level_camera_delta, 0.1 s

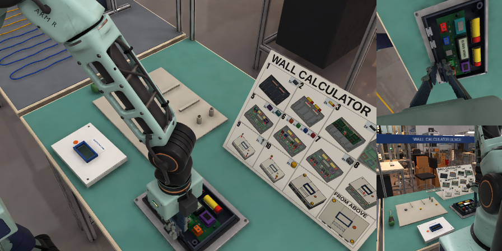R -27 744 384, 0 100 0, 77 0 64, 17. Base. Camera 790, 0 73 68, 100 0 0

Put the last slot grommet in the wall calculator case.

R500496500500500500509 B500500500
